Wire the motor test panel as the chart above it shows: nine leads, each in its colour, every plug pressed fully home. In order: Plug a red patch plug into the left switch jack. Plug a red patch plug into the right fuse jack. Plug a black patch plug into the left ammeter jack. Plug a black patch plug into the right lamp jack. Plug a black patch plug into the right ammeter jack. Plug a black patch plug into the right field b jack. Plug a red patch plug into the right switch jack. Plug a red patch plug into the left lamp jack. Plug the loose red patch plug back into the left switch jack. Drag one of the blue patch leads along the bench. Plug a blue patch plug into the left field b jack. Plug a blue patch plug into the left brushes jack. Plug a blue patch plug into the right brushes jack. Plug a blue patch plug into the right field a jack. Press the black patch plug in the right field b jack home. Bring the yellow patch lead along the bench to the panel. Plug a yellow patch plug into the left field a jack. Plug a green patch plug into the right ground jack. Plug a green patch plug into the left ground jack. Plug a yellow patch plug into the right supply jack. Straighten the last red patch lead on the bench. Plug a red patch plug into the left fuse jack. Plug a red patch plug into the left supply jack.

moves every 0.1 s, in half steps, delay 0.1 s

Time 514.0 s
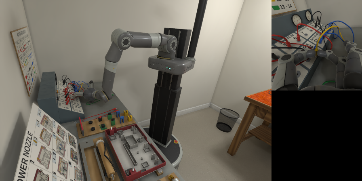C526 R397634505415523548553530580004t500484658i530595676m500511661r470601675e481523469

R517476485506488508500
R509474482507488510500
R502482481505492506500
R495492482
R494496488
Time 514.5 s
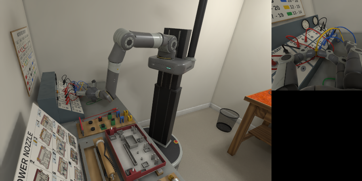C526 R400628500410515541544528586004t500484658i530595676m500511661r470601675e485522463

R497498495501500502500
R500500500
hold
hold
R500500513499502498500e490498512
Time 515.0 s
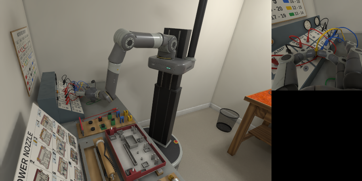C526 R399628498410514541543528586004t500484658i530595676m500511661r470601675e486523463

R500504531498506496500
R498508535498508496500
R496514527498508496500
R494518514
R492518506
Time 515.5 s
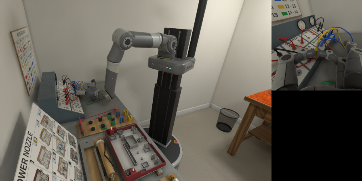C526 R398630505412517545548528583004t500484658i530595676m500511661r470601675e483523466

R492518502
R495516498
R500510491
R507506483
R511502477
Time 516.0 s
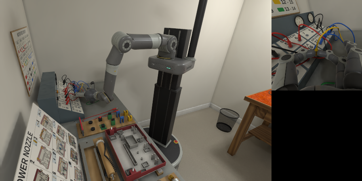C526 R397634505413517546549528583004t500484658i530595676m500511661r470601675e482527467

R512500476
R512498476
R513500478
R510500479
R507500483
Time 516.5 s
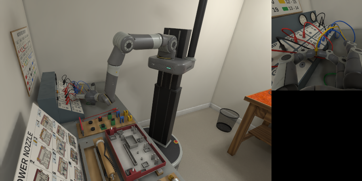C526 R400634499413517545549528583004t500484658i530595676m500511661r470601675e485527463

R505500488
hold
R499498503
R496496509e492492511
R494496510
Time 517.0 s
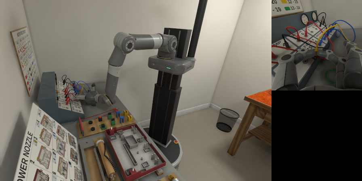C526 R401634496413517546549528583004t500484658i530595676m500511661r470601675e486527462

R495496507
R496496505
hold
hold
hold
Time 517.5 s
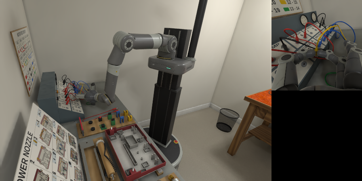C526 R400634498413517546549528583004t500484658i530595676m500511661r470601675e485526464

R506490504502502504500
R510480506501502506500
R505476504502500508500
R497478504504500507500
R490486503
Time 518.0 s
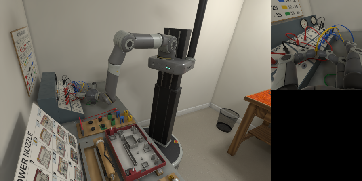C526 R401630499412514546548529583004t500484658i530595676m500511661r470601675e486525463

R485490501
R489494501
hold
hold
hold
hold
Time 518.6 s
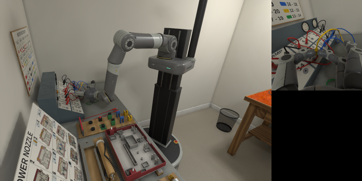C526 R399627499412512546548529583004t500484658i530595676m500511661r470601675e486524463

R496510497
R493518495
R493518495
R494514496
R494512496
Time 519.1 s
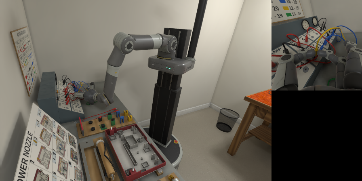C526 R397631498412512547548529583004t500484658i530595676m500511661r470601675e485527463

R496510497
R496508497
R496506497
R496506497
R497508499
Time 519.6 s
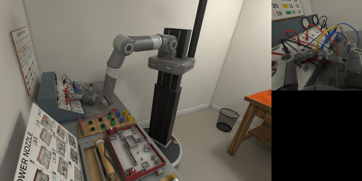C526 R396633497412512547548529583004t500484658i530595676m500511661r470601675e485530463

Rt500508496m500486492
R498504501t500509495m500484490
Rt500511494m500482488
Rt500512493m500480487
Rt500513492m500478485
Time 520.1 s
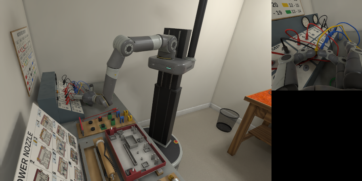C526 R396634497412512546548529583004t500484658i530595676m500511661r470601675e485531463

Rt500515491m500476483
hold
Rt500518489m500472479
R499506503m500471478
R499508503
R499512503t500518488m500470478
R499514503
R497512504
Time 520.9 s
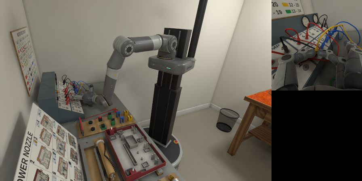C526 R396635497412511546547529583004t500484658i530595676m500511662r470601675e485532463

hold
hold
hold
hold
R501504502t500517490
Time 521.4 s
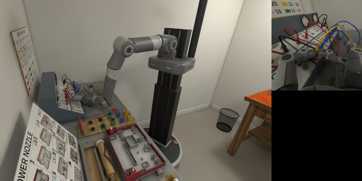C526 R395635497412511546548529583003t500486657i530595676m500512663r470601675e485533464

R502500504t500513493i500507497m500476481r500509494
Rt500503498i500517491m500491491r500517489
R502500504499500498500t500495501i500521488m500504496r500523483
R500498504492496488500t500494501i500522485m500506497r500519485
R498496505485490476500t500493501i500516487m500507498r500515487e480426531
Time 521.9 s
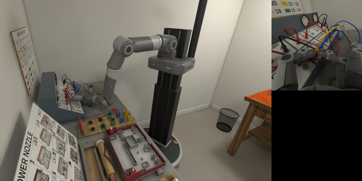C526 R396635498412513545547529583006t500484657i530612667m500513660r470614666e485532464

R501496506481488472500t500496501i500508494m500505500r500511490
R500494504479488472500i500504496r500508493
R499492503481488472500i500504496m500500501
R499492503481488472500i500503497r500502498
R497492504481486472500t500501500
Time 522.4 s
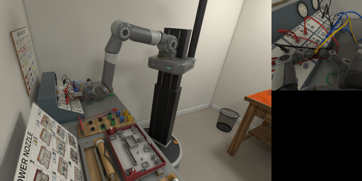C526 R396634498415543531546531583017t500479658i530624657m500519660r470626656e480511474

R496494506481486472500r500499501
R498494505480488470500
R498492505480488470500
R497492504481486472500
R498492505482486473500
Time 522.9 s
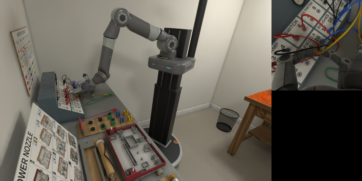C526 R396633499427568512545534583015t500480658i530625657m500518660r470625657e477494492

R497494504488492481500
hold
hold
hold
hold
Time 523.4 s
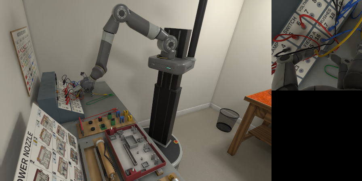C526 R396633499435576504545534583015t500480658i530625657m500518660r470625657e476488502

hold
R500500500
Rt500504500m500496500
R501500502m500495500
Rt500504500m500495500
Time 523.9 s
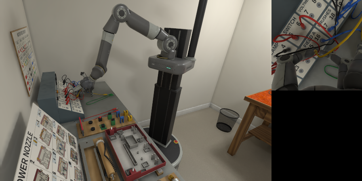C526 R395633499435576504545534583012t500481658i530625657m500517660r470625657e476488503

Rt500504500m500495500
Rm500495500
Rt500498500m500495500
Rt500506497i500497503m500489494r500498502
Rt500513492i500493506m500480486r500495504
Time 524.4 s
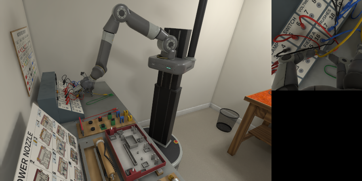C526 R396633499435576504545534583005t500483658i530625657m500511661r470625657e476488503

Rt500519488i500493506m500473479r500491507
Rt500519488i500492506r500492507
Rt500519488i500492506r500492506
R498506501i500492506m500472479r500492506
R496510500500500500500t500520488i500492505r500492505
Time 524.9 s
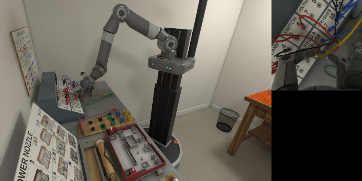C526 R396633499435576504545535583004t500484658i530614665m500511661r470614666e476488503

R494516496i500492505r500492505
R491520496i500492505r500492505
R490524494i500492505r500492505
R489522497i500492505r500493504
R491520496
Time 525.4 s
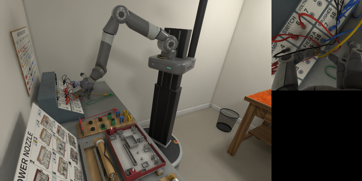C526 R395634499434575504544535582004t500484658i530603673m500511661r470602673e474490503

hold
R492518497
hold
hold
hold
hold
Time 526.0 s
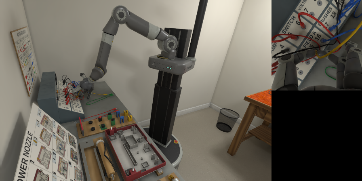C526 R394635499434575504545535582004t500484658i530598675m500511660r470599675e474491503

hold
R497508499t500517490i500502498m500475483r500501499
R501502502t500508494i500512492m500487491r500511493
R503498501t500497499i500520487m500503498r500520487
R504496500t500494500i500523484m500509500r500522485
R512494496t500493500i500517487m500511500r500515488
R521492494r500509493
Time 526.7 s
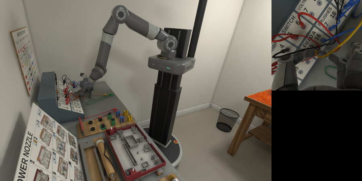C526 R395634499435576504545535582007t500482657i530615664m500513659r470616664e475490503

R530490489t500497500i500504497m500503500
R538486487
R547478487t500501500m500499500
R552472487
R553462493t500501500
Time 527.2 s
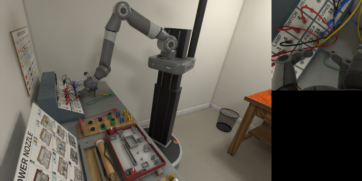C526 R404631496435576504545535583020t500477657i530625657m500521660r470625657e478484501

R551454499
R549446504
R545444509
R537452515503492492500
R530466519507482483500
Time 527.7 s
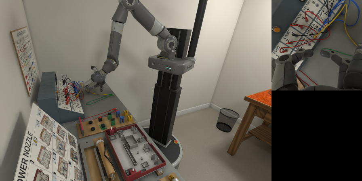C526 R418617496434575504545535583019t500478657i530625657m500520660r470625657e488470502

R522478525510476479500
R519488528509474478500
R517494529508472476500
R517498529508472476500
R517500529508472476500
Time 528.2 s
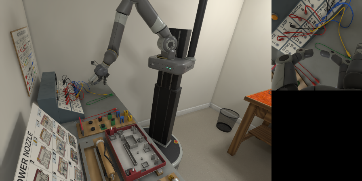C526 R425612502449586497530521593019t500478657i530625657m500520660r470625657e495460511

R517502529509474478500
R517504529509474478500
R517506529511472477500
R518508531511472477500
R520510530511474478500
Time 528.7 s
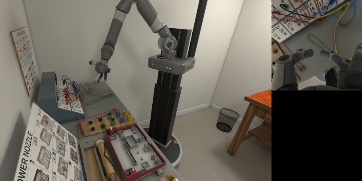C526 R431613510470595495507508599019t500478657i530625657m500520660r470625657e496458520

R522510529512474480500
R521510528514474479500
R524512528516474478500
R524514528517474480500
R524514528517474480500
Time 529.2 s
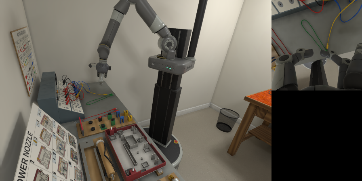C526 R438616519490599502482496598019t500478657i530625657m500520660r470625657e493461520

R523516527517474480500
R524518528518476482500e485520479
R523518527518474482500
R525518528520474481500
R526520525520474481500
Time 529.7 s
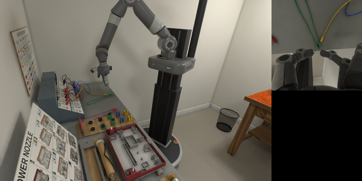C526 R445620527505598518456486589019t500478657i530625657m500520660r470625657e489466515

R523522524518476482500
R523522522515476481500
R521520519513478482500
R516520514512482485500
R512520510511486490500
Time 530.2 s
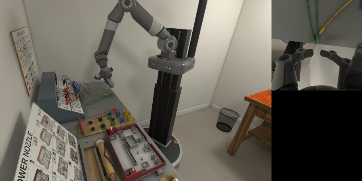C526 R451626534516592535434484573019t500478657i530625657m500520660r470625657e484473507

R508518507506490495500
R505510504503496496500
hold
hold
hold
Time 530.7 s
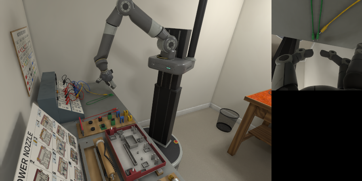C526 R453629536518590541428484567019t500478657i530625657m500520660r470625657e482478503

R500520496509502491500
R497542495517504485500
R495552494520504481500
R497550495520506481500e466590473
R500550496520506483500e471592474
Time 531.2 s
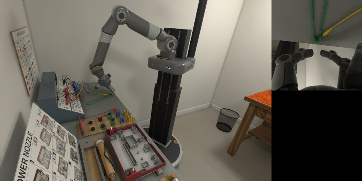C526 R453638536530581550428485568019t500478657i530625657m500520660r470625657e476490498

R498548496519504484500
R498542496511502490500
R499532498
R503522501
R502518499
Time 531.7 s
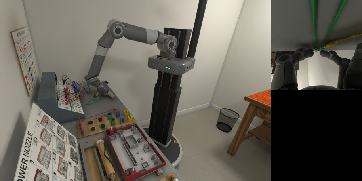C526 R453649535539572557429484568019t500478657i530625657m500520660r470625657e471510493

R499512498
R501508502
R506506508m500501502
R511506512t500499501
R511508512m500502503
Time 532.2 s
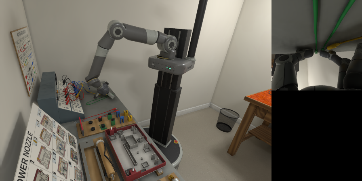C526 R453650535538572557429484568017t500478657i530625657m500518658r470625657e470512493

Rt500503501m500499503
Rt500504501m500497502
hold
Rt500504501m500497502
Rt500503501m500496501
